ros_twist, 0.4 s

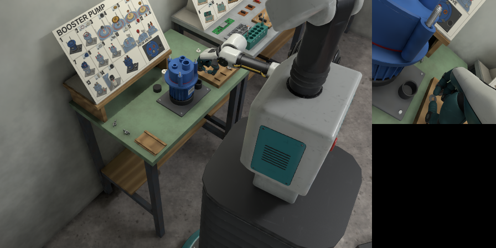R 450 -487 843, 5 -2 -100, 99 -12 5, 4, tips 17 33 106, 18 60 108, 7 43 68, -10 41 61, -21 40 55. Base. Camera -74 542 1898, 33 -54 -77, -86 -52 0

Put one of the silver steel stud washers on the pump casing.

twist: {linear: {x: 0.082, y: 0.078, z: 0.202}, angular: {x: -0.19, y: -0.21, z: 0.63}}
gripper: {position: 0.002}
thumb: {thumb_x: 0.000, thumb_y: 0.000, thumb_z: 0.000}
index: {index_x: 0.000, index_y: 0.000, index_z: 0.000}
middle: {middle_x: 0.000, middle_y: 0.000, middle_z: 0.000}
ring: {ring_x: 0.001, ring_y: 0.000, ring_z: 0.002}
little: {little_x: 0.001, little_y: -0.002, little_z: 0.003}
cmd_vel: {linear: {x: 0.000, y: 0.000}, angular: {z: 0.000}}
